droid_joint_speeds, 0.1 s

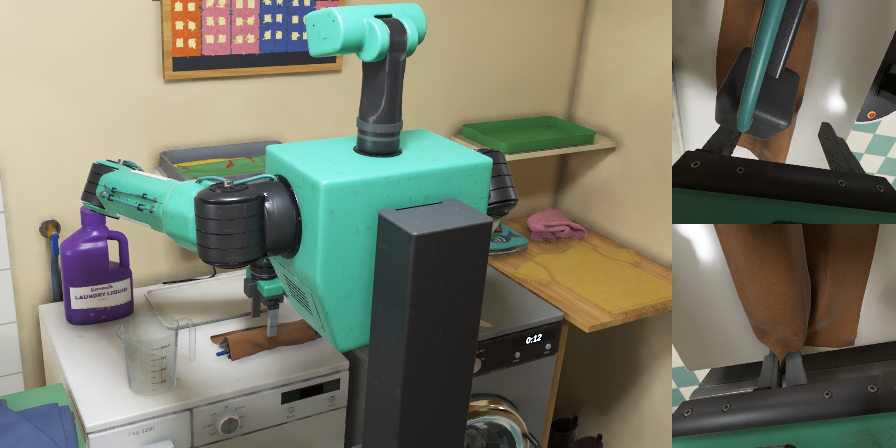R joints 52 37 -86 103 55 -78 -21, 485 -145 14, 1 0 -100, 100 -1 1, 5. L joints 83 15 -116 100 76 -64 0, 481 1 76, 1 -1 -100, -100 2 -1, 85. Torso joints 801. Base. Camera -1005 691 991, 80 -47 -38, -49 -87 5

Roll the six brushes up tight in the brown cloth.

[0.06, 0.00, -0.05, 0.03, 0.04, 0.00, 0.04, 0.95, 0.00, 0.00, 0.00, 0.00, 0.00, 0.00, 0.00, 0.23, 0.000, 0.000, 0.000, 0.00]
